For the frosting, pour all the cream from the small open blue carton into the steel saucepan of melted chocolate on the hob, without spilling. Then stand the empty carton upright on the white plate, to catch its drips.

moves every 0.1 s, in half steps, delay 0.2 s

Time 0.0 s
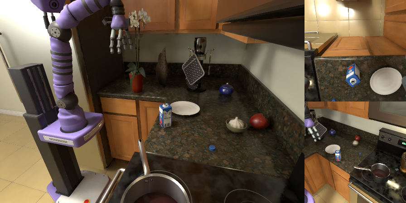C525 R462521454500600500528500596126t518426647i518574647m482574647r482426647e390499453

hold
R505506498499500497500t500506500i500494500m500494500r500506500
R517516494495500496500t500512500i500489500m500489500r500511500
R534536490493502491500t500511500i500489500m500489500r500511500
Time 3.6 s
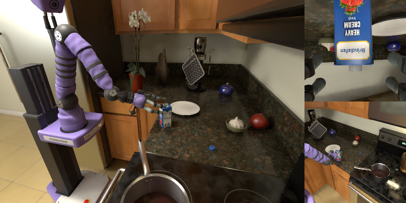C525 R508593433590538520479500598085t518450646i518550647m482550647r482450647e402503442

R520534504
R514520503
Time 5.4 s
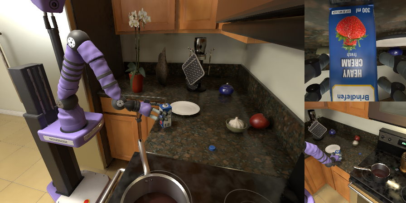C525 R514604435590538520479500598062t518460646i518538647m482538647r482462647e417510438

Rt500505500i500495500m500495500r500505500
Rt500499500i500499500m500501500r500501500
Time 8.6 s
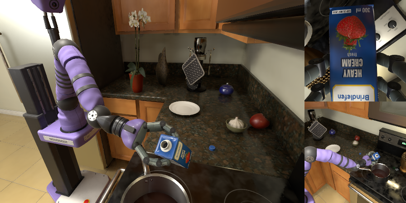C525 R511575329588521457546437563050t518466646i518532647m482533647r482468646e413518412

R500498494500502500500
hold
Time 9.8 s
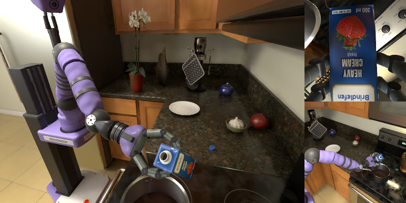C525 R510576323586520454546433558050t518466646i518532647m482533647r482468646e414520409

R507512505529506477500
R507510505529506477500
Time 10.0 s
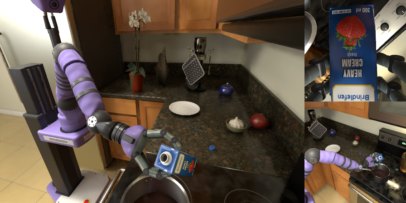C525 R511577324587519454543426551050t518466646i518532647m482533647r482468646e414521409

R507508505529506477500
R507504505528506479500
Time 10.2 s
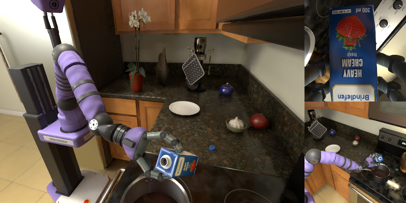C525 R512578324587517454538417542050t518466646i518532647m482533647r482468646e414522407

R505500504525504480500
R501498503523502481500t500516496i500478494m500478494r500522494
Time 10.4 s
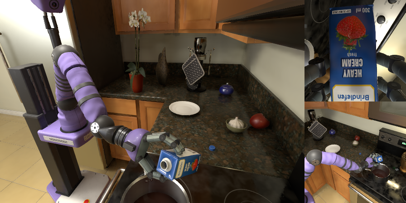C525 R513579325587515453531410531050t518466646i518532647m482533647r482468646e414522406

R501498503519502486500
R502498501515502489500
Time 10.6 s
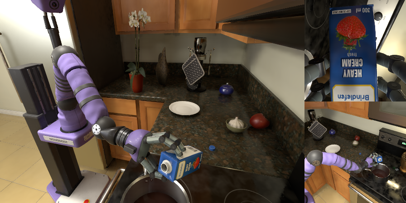C525 R513580325587513453525405521050t518466646i518532647m482533647r482468646e414523405

R502498501513502490500
R500498500513502490500
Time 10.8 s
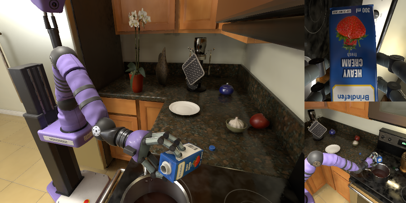C525 R514580325588511454520403514049t518466646i518532647m482533646r482468646e413523404

R501496503513502490500
R500496500512502492500
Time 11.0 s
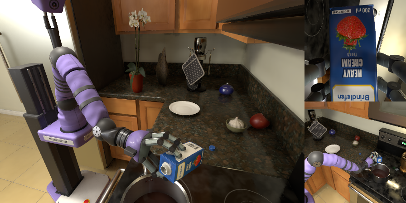C525 R514580325588511453516402508049t518466646i518532647m482533646r482468646e413524404

R500498500510500491500
R500498500510500491500
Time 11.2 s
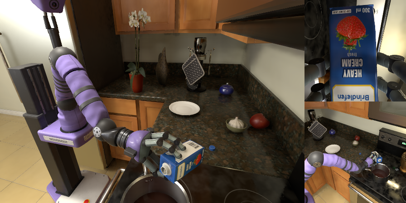C525 R514579325588510453513401503049t518466646i518532647m482533646r482468646e413524403

R500498500512502492500
R500496500513502490500
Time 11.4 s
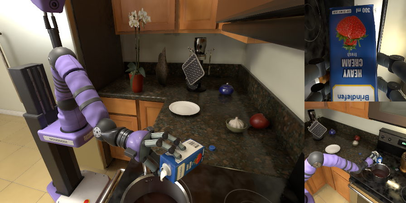C525 R514579325588509453509400499049t518466646i518532647m482533646r482468646e413524403

R500498500513500490500
R501498498512500492500
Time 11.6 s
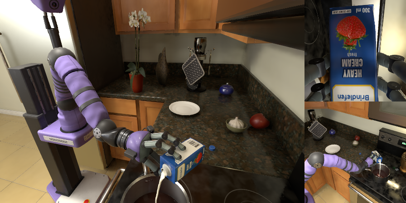C525 R514579325588508453506400495049t518466646i518532647m482533646r482468646e412524402

R498498499510502491500
R498498499510502491500
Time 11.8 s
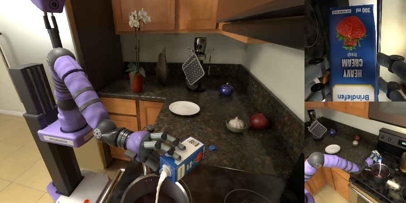C525 R514579325588507453503401489049t518466646i518532647m482533646r482468646e412524401

R500498500512500492500
R501496498513500490500
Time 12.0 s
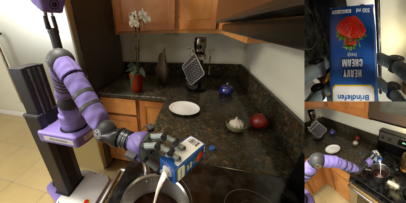C525 R514579325588506453499401485049t518466646i518532647m482533646r482468646e411525401

R499496497511500489500
R498496499510500491500
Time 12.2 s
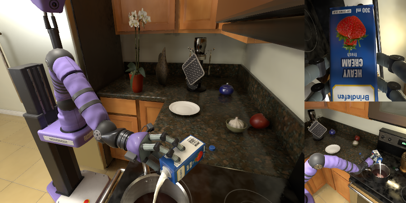C525 R514579325588506453496402481049t518466646i518532647m482533646r482468646e411525400

R498498499512502492500
R498498499512502492500
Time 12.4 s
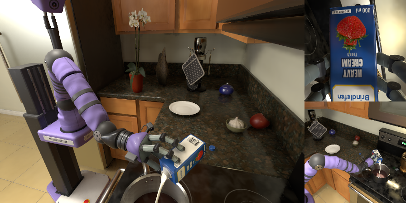C525 R514579325588504453492403477049t518467646i518532647m482533646r482468646e411525399

R499498497512500492500
R497498497512500492500
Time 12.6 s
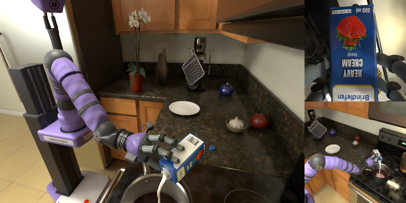C525 R514578325588504453489405472049t518467646i518532647m482533646r482468646e410526399

R497498497510500491500
R497500497511500489500
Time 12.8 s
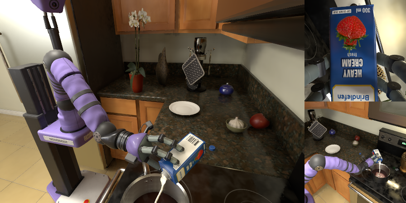C525 R514578324588503453486406468049t518467646i518532647m482533646r482468646e410526398

R497500497513500490500
R495498496512500492500
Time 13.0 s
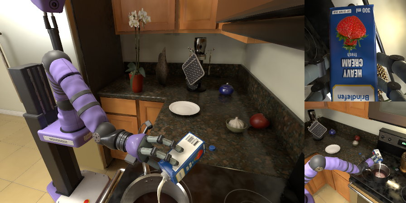C525 R514578324588502453483408464049t518467646i518532647m482533646r482468646e409526398

R495498496513500490500
R494500493513500490500
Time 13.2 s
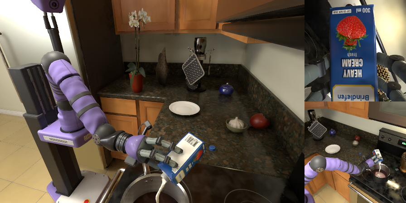C525 R513578323588501453480411459049t518467646i518532647m482533646r482468646e409527397

R494500493513500488500
R494498493515500489500
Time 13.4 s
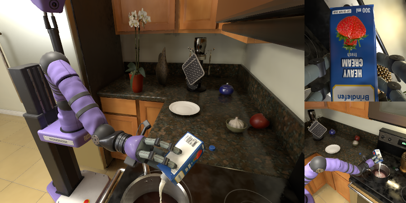C525 R513578323588500453477414455049t518467646i518532647m482533646r482468646e408527396

R492502493518500488500
R490502492518500488500
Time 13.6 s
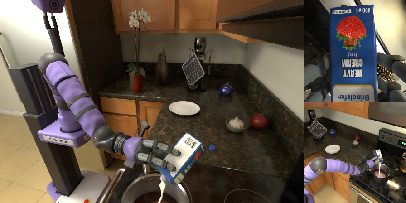C525 R512578322588499453473417451049t518467646i518532647m482533646r482468646e407528394

R489502489519498486500
R489500489519498484500
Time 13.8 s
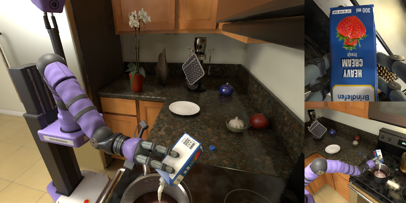C525 R512578321588498453469422445049t518467646i518532647m482533646r482468646e406528393

R488502487519500484500
R488502487522500483500
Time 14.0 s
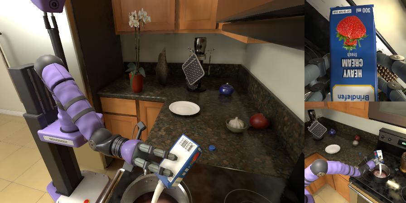C525 R511579320588497453466428440049t518467646i518532647m482533646r482468646e404529392

R486502486525498480500
R483498484528496479500
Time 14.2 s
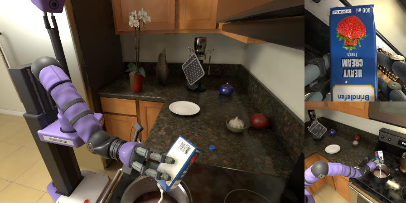C525 R509579319588495453462435434049t518467646i518532647m482533646r482468646e403531390

R485496483528496479500
R487496484528498479500
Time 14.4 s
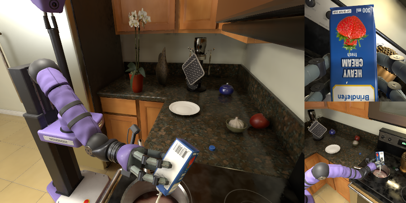C525 R508579317588494453458445428049t518467646i518532647m482533646r482468646e401532388

R487498484528498479500
R489498485525496480500
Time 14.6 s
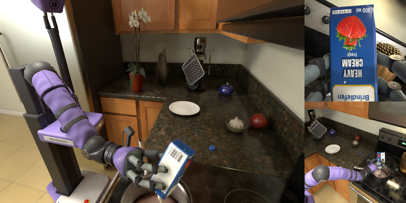C525 R506579315588492454455457422049t518467646i518532647m482533646r482468646e399534385

R492498488519496484500
R497498492513498490500
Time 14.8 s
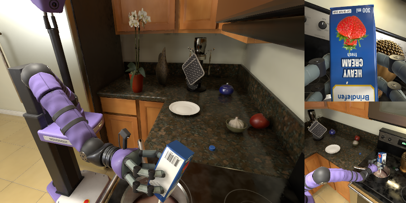C525 R505578313588490453452470418049t518467646i518532647m482533646r482468646e397535383

R499498497
hold
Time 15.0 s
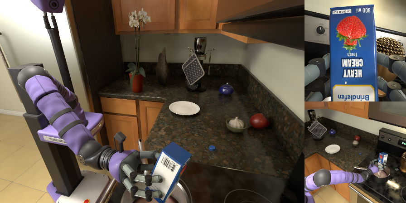C525 R504578312588488453452479415049t518467646i518532647m482533646r482468646e395537382

R500498500500500500500
hold
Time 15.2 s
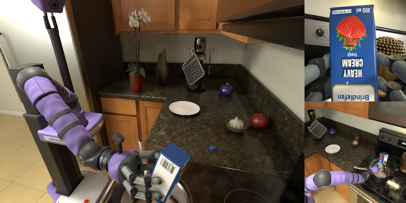C525 R504578311588488453452482414049t518467646i518532647m482533646r482468646e395537381

R500500500
hold
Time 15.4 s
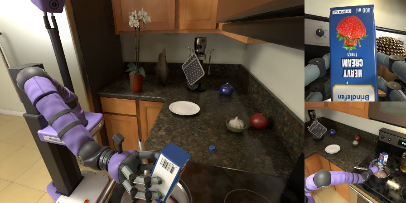C525 R504578311588488453452483414049t518467646i518532647m482533646r482468646e395537381

hold
hold
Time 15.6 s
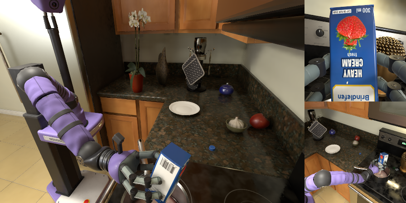C525 R504578311588488453452483414049t518467646i518532647m482533646r482468646e395537381

hold
hold
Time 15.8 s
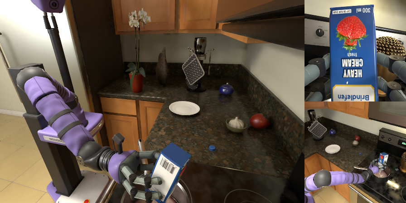C525 R504578311588488453452483414049t518467646i518532647m482533646r482468646e395537381

hold
hold
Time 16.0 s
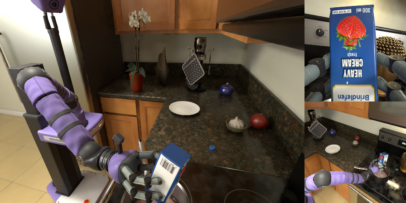C525 R504578311588488453452483414049t518467646i518532647m482533646r482468646e395537381

hold
hold
